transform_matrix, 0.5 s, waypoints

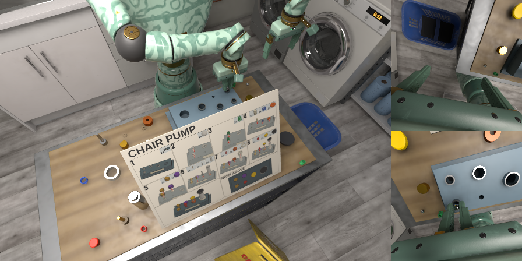R 403 76 90, 0 0 -100, -3 -100 0, 12. L 380 306 151, 0 0 -100, 0 -100 0, 110. Base. Camera 850 -250 729, -45 19 -87, 43 90 -3
right matrix: 1.000 -0.028 0.002 0.403 -0.028 -1.000 0.000 0.076 0.002 0.000 -1.000 0.090; gripper: 0.012
left matrix: 1.000 -0.001 0.000 0.380 -0.001 -1.000 -0.004 0.306 0.000 0.004 -1.000 0.151; gripper: 0.110
base: 0.000 0.000 0.000

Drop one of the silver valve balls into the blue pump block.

right matrix: 1.000 -0.026 0.004 0.404 -0.026 -1.000 0.004 0.077 0.004 -0.004 -1.000 0.086; gripper: 0.011
left matrix: 1.000 0.001 -0.001 0.380 0.001 -1.000 0.001 0.306 -0.001 -0.001 -1.000 0.151
